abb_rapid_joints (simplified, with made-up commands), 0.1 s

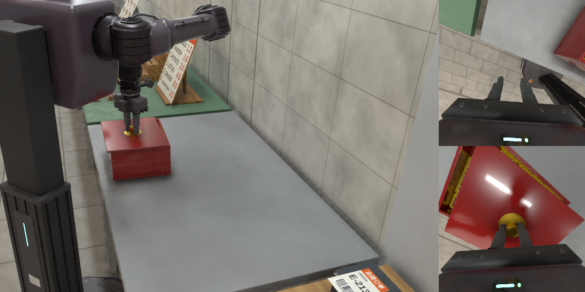R joints 93 17 -112 127 -71 -10 23, 275 -39 156, 0 0 -100, -8 -100 0, 25. L joints 104 70 -126 126 -69 -9 -62, 345 288 150, 0 0 -100, -42 -91 0, 36. Torso joints 822. Base. Camera -823 -951 795, 80 41 -44, 48 -88 4
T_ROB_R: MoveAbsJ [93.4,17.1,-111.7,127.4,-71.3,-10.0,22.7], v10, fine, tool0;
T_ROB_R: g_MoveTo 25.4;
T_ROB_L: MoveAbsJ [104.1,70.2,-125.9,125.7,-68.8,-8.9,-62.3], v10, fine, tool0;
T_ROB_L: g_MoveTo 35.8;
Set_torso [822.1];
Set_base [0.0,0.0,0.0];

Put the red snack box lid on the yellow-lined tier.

T_ROB_R: MoveAbsJ [93.4,17.0,-111.5,126.9,-71.4,-9.7,22.6], v20, fine, tool0;
T_ROB_R: g_MoveTo 0.0;
Set_base [0.0,-0.2,0.0];
